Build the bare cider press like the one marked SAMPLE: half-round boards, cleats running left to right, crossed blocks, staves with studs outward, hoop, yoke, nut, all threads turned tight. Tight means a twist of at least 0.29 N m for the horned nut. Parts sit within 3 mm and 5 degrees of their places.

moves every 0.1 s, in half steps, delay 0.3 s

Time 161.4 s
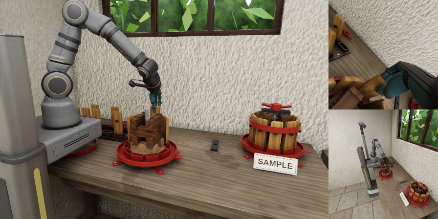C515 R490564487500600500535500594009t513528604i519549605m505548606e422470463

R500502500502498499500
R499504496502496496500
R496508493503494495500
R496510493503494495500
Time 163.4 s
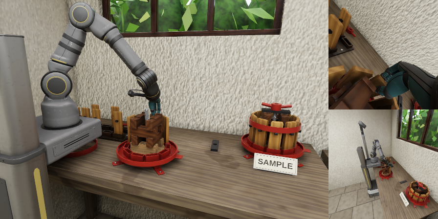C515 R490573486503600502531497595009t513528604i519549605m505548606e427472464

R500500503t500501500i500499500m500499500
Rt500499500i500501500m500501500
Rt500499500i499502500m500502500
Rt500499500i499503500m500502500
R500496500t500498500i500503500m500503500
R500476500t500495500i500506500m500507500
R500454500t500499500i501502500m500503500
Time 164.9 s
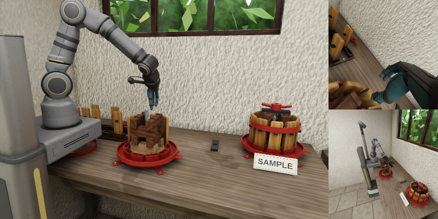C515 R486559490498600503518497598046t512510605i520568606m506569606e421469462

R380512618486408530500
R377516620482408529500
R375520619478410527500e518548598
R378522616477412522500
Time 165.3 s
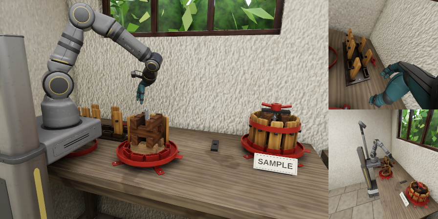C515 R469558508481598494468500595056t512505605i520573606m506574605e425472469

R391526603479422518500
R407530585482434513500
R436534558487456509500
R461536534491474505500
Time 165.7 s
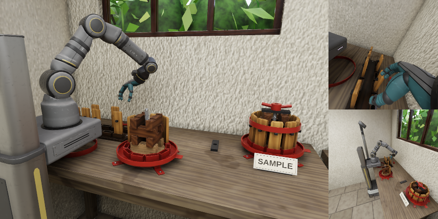C515 R447561528475592469423501564056t512505605i520573606m506574605e428480485

R483528514
R494514505500496500500
hold
hold
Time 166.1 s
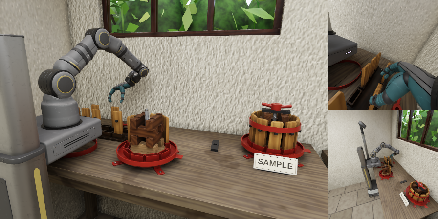C515 R434566539482587454407500536056t512505605i520573606m506574605e428490498

hold
R502500499
hold
hold
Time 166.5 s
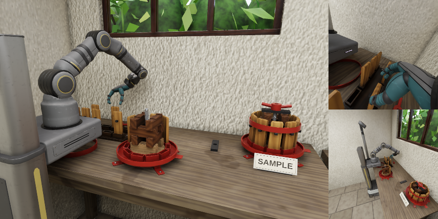C515 R433568540483587453406500534056t512505605i520573606m506574605e428491499

hold
R502514499
R500530497500502500500t500501500i500498500m500497500
R500544497t500504500i500496500m500495500
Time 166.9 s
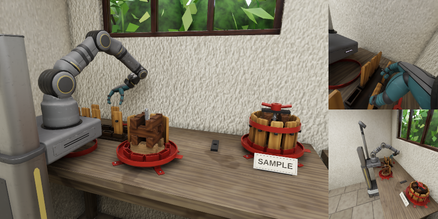C515 R433568540483587453406500534056t512505605i520573606m506574605e428491499

R502544499m500495500
R502530499i500496500m500495500
Rt500503500i500496500m500495500
Rt500503500i500496500m500495500
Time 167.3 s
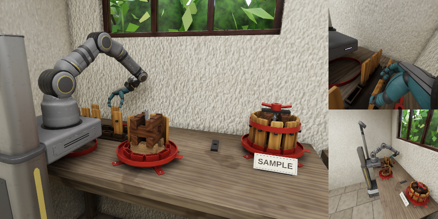C515 R433574540482587453406500535052t512507605i520571606m506571605e429492500

R500500500t500504500i500495500m500495500
Ri500495500m500495500
Rt500499500i500494500m500500499
Rt500502499i500499499m500498499
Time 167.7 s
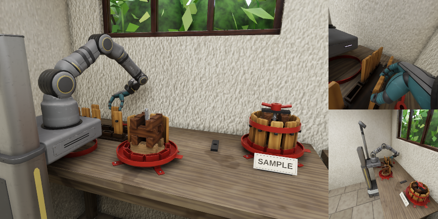C515 R433576539482587453406500535043t512510605i520566606m505565606e430494501

Rt501508499i500497499m500496499
Rt501515498i499496499m500494499
Rt501515498i499494499m500493498
Rt501515498i499493499m500492498
R502498499
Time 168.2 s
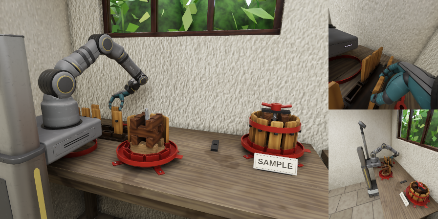C515 R433576540483587453406500535041t512510604i520564605m506564605e430494501

hold
Rm499492498
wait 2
R500482500
R500462497
R505440493502502499500
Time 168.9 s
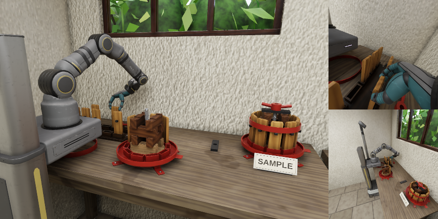C515 R433576539482587453406500535039t513511604i520563605m505563605e430494501

R510424484504504499500
R524404466509510498500
R534390447513516497500
R542388432516520497500
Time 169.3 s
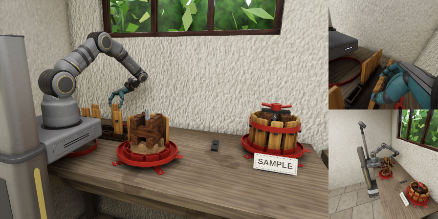C515 R433571539483587454406500535039t512511604i520563605m505563605e429491499

R541398425514520498500
R538412419511520498500
R538424412509520498500
R535440403506522500500
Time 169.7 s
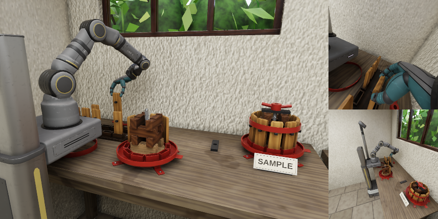C515 R438554532481590462410499543039t513511604i520563605m505563605e426480488

R533458395503524503500
R528482389498524507500
R524500384495524507500
R522520378492524509500
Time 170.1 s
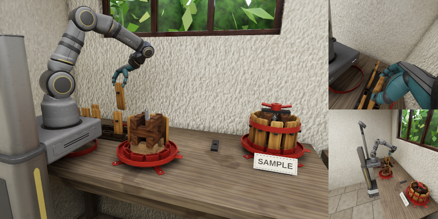C515 R445540517478593470416497554039t513511604i520563605m505563605e421472475

R522534373489524509500
R524548366489524509500
R527558360488524508500
R531566359488522505500
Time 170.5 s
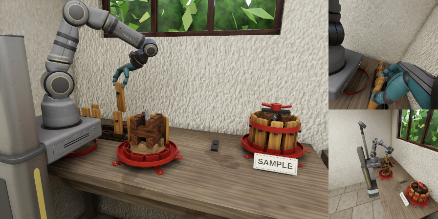C515 R449539497470592473425495566039t513511604i520563605m505563605e418469467

R537570362489520502500
R541570377490518501500e570534498
R544566398492514499500
R544554435493510498500t500515498
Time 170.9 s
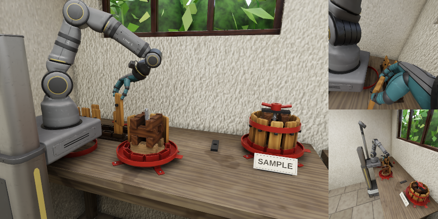C515 R453548473461588473436495577039t513511604i520563605m505563605e423470464

R539542469
R526524491
R513512500
hold
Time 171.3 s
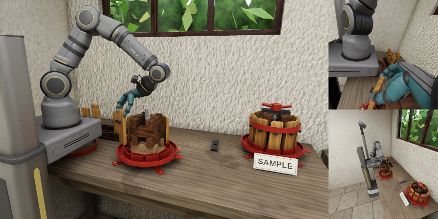C515 R459558455458587473443498582039t513511604i520563605m505563605e435476463

hold
hold
hold
hold
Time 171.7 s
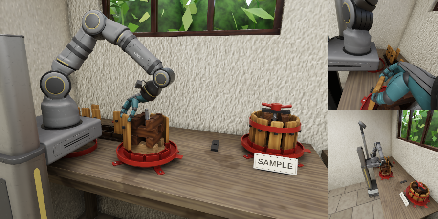C515 R463563453459587472444500583039t512511604i520563605m505563605e438479463

R500498503
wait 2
R500502503
R501504504
R502508506
R504508505
R504510505
R503512503
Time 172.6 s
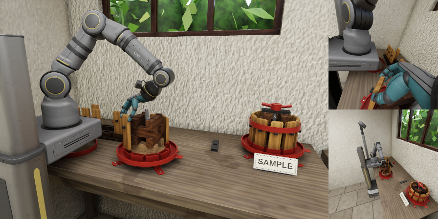C515 R463563453459587472444500583039t512511604i520563605m505563605e438479463

R500514503
R500514500502500499500
R500512500
R501512502
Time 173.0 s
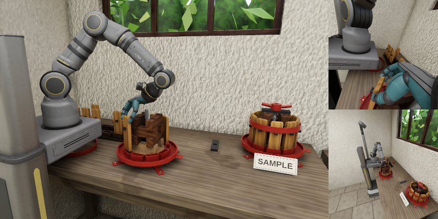C515 R464565454459587472444500583039t512511604i520563605m505563605e439480464

R500514503
R500514503
R498514501
R500512500
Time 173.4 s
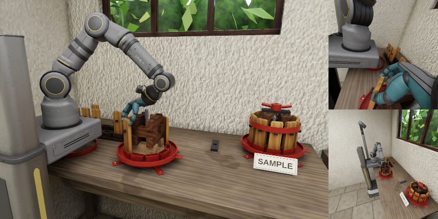C515 R464567453459587473444500583039t512511604i520563605m505563605e441481464

R500514500
R501512502
hold
hold
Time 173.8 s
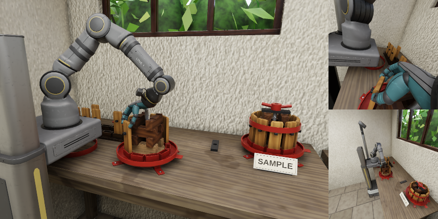C515 R464570454459587473444500583039t512511604i520563605m505563605e442482464

hold
Rt500509499i500496499m500495498
R498498501t500501500i500499500m500499500
Rt500499500i500501500m500501500
Rt500499500i500502500m500502500
R501498502t500499500i500503500m500502500
R501496502t500498500i500503500m500503500
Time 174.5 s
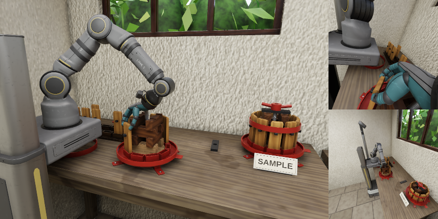C515 R464571454459587473444500583040t512511604i520563605m505563605e443482464

R501476502t500495500i500506500m500506500
R498456501t500498500i500503500m500504500
R497438505t501496500i500506500m500506500
R490438516498498501500t501499500
R474450544500492503500m500504500
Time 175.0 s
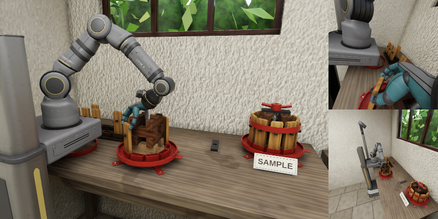C515 R464570454459587473444500583047t512507604i520567605m505567605e442482464

R454468575500486503500m500502500
R433484609500480500500
R418494632500476500500
R412500643500474500500
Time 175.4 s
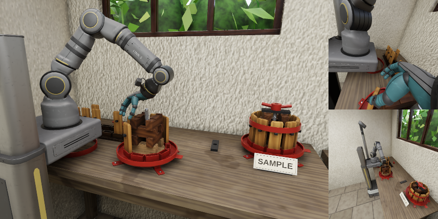C515 R462560456459587472443500582055t513505604i520573605m505573605e436477464

R410502647501474502500
R409504648500474500500
R409506648500474500500
R406508648501474502500
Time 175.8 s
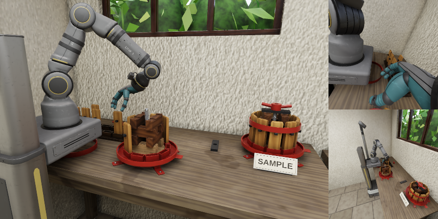C515 R451558473463587467434500575056t513505604i520573605m505574605e425472467

R409508648501474502500
R409510648501474502500
R409510648501474502500
R409512648501474502500
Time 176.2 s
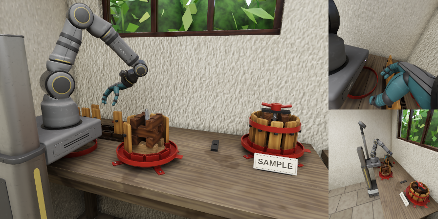C515 R434559502470587460421501562056t513505604i520573605m505574605e420471473

R410514647501474502500
R415518637501476502500e492558592
R423524622501480502500
R444532588503486500500
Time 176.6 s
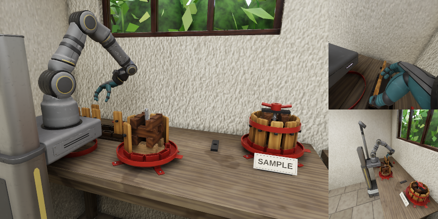C515 R418561527476586456412500548056t513505604i520573605m505574605e419475485

R468536554503492500500
R488528526
hold
hold
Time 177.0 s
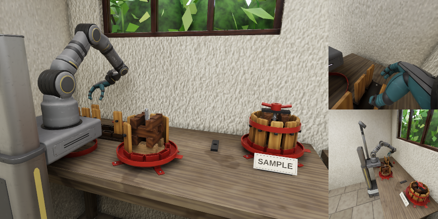C515 R404565548482586452407500535056t513505604i520573605m505574605e418486499

R503500500500500500500
hold
hold
R502516499
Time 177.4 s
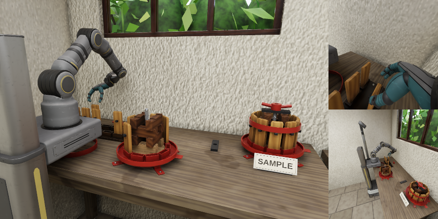C515 R402568551483587453406500534056t513505604i520573605m505574605e418489502

R502532496502502499500t500503500i500497500m500497500
R502544496t500506500i500495500m500495500
R502542499i500495500
R502530499t500505500i500495500m500495500
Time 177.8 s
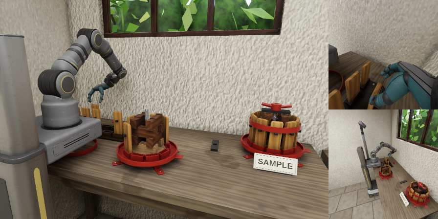C515 R403570551483586453406500534056t513505604i520573605m505574605e418489503

Rt500505500i500495500m500495500
Ri500495500m500495500
Rt499500500i500495500m500495500
Rt500502500i500499500m500499500
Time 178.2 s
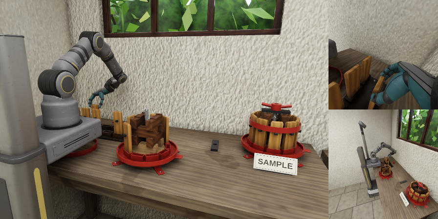C515 R403576551483587453406500535045t513511604i520567605m505568605e419492505

Rt500509499i500498500m500498499
Rt501515498i499496499m500496499
Rt501515498i499495499
Rt501514498i499492499m500492498
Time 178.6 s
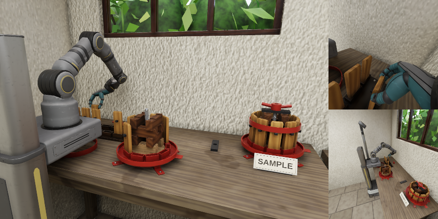C515 R403576551483587454406500535042t513510605i520565605m505565605e419492505

hold
hold
Rt501514498
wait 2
R502482499
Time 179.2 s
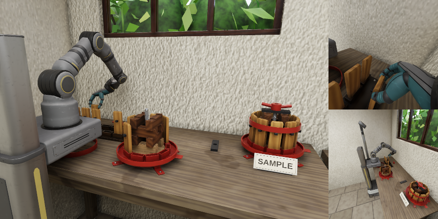C515 R403576551483587454406500535039t513513604i520565605m505565605e419492505

R503462497
R510446494499498498500
R519440486499494496500
R546436471499488490500
R572432451498480486500
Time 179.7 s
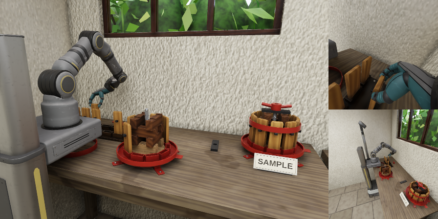C515 R403575551483587453406500535039t513513604i520565605m505565605e419491504

R597428432499474480500
R612428422497470479500
R618428414497468476500
R619430408496468477500
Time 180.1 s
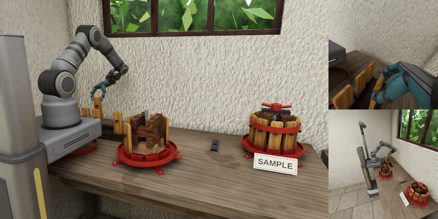C515 R409563546490587453405505529039t513513604i520565605m505565605e418485499

R618432404494470478500
R616436399493470480500
R614440393491472481500
R611442390491472484500
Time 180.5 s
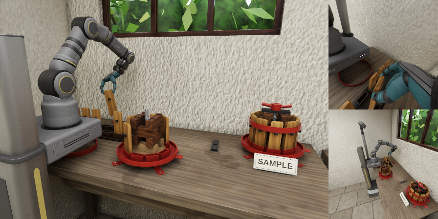C515 R430551532510587452402518512039t513513604i520565605m505565605e418478490

R610444386490474485500
R608448383488474486500
R605454377487476488500
R601458375487478491500
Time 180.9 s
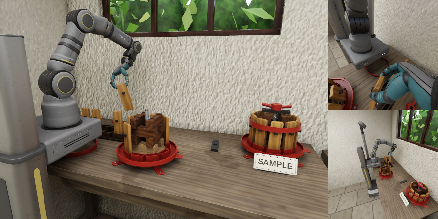C515 R450540514528583452405529495039t513513604i520565605m505565605e417473481

R595466375486480493500
R591474379486482496500
R582486384489484499500
R572498387489486502500
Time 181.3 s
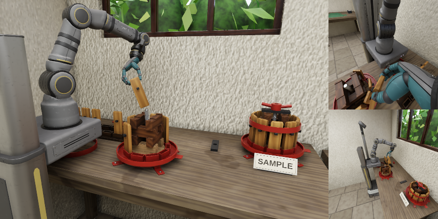C515 R468532493541578452409535479039t513513604i520565605m505565605e417470474

R563514390491490505500
R555530392492494509500
R546550397496498517500
R535566403498500523500
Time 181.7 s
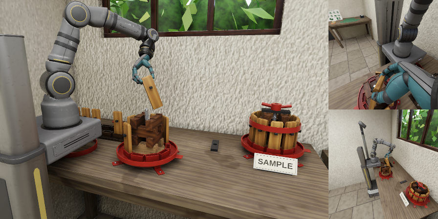C515 R483529473546574451411534469039t513513604i520565605m505565605e418470470

R519584412501504528500
R505600424503506531500
R493608440506510534500e567542513
R485608458508510533500e566546512
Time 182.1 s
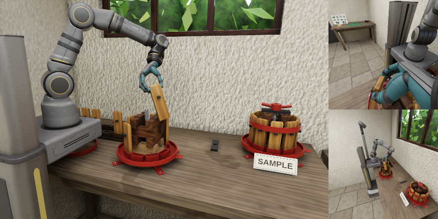C515 R491536454540577450409525466039t513513604i520565605m505565605e424472469

R483588483507508526500
R481562503504504517500
R488532510502502509500
R494514508
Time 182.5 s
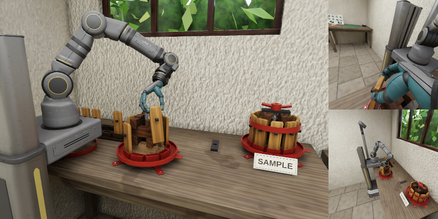C515 R490554443522584450405507471039t513513604i520565605m505565605e436479471

hold
hold
hold
R500498503
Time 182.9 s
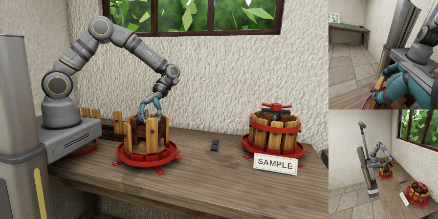C515 R488563443514587452404500473039t513513604i520565605m505565605e440482472

R500502506
R499506508499502498500
R498508510
R498508507
R498510504
R498512501
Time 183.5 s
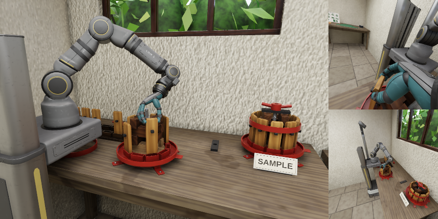C515 R488563443514587452404500473039t513513604i520565605m505565605e440482472

R500514500
R500512500
R501512502
R500512503
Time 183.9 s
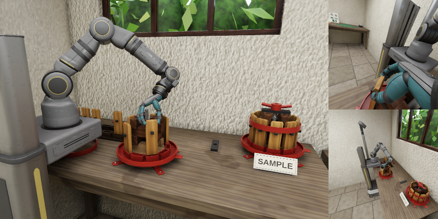C515 R487565444514586451404501474039t513513604i520565605m505565605e441483473

R500514503
R500514500
R500514500
R500514500
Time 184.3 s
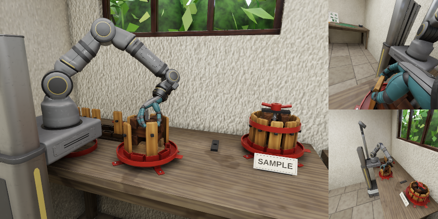C515 R488568444514586451403501474039t513513604i520565605m505565605e442484473

R500512503
R500510503
hold
hold
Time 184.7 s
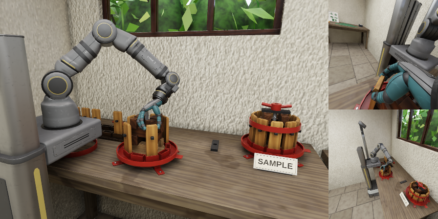C515 R488570444514586451403501474039t513513604i520565605m505565605e443485473

R500500500
hold
Rt502512498i500494499m499494499
Rt501505500i500497500m500498500
R501498502t500499500i500501500m500501500
hold
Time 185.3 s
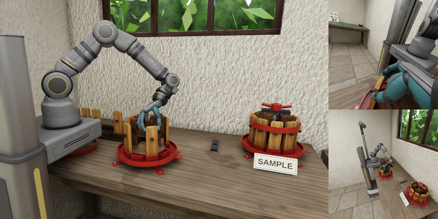C515 R487571444514586451404501474039t513513604i520565605m505565605e443486474

Rt499499500i500502500m500502500
Rt500498500i500502500m500502500
R500498500t500495500i500505500m500505500
R500484500
R498466501t500497500
R497448503
